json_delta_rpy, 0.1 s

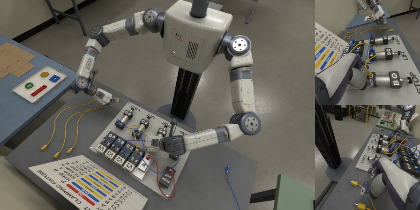R 407 -314 60, -42 2 -91, 3 100 1, 16, tips 17 25 106, 17 69 108, 6 43 74, -10 40 66, -21 39 59. L 519 48 74, -31 -13 -94, -39 92 0, 21, tips 15 -22 124, 15 -72 125, 7 -44 74, -10 -40 66, -22 -39 60. Base. Camera 814 210 897, -51 -26 -82, -50 87 3

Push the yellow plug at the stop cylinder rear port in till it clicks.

{"right": {"position": {"x": -0.6, "y": -3.2, "z": -2.9}, "rotation": {"roll": 0.5, "pitch": 1.3, "yaw": 0.2}}}
